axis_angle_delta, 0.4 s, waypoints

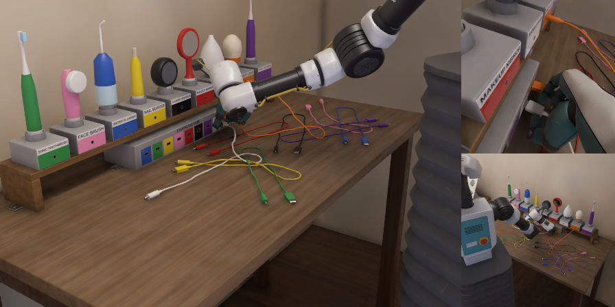R 286 -682 25, 18 -38 -91, -89 -46 2, 9, tips 17 29 108, 18 61 108, 7 45 63, -10 43 55, -22 42 50. Base. Camera 900 635 533, -40 -83 -38, -90 44 -1

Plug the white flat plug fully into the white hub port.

position: -0.9 1.2 0.0; rotation: 0.54 -0.61 0.58 1.3; gripper: 1.3; thumb: 0.0 -0.2 -0.1; index: -0.1 0.5 0.0; middle: 0.0 -0.1 0.1; ring: 0.0 0.0 0.0; little: 0.1 -0.1 0.1
base: 0.0 0.0 0.0
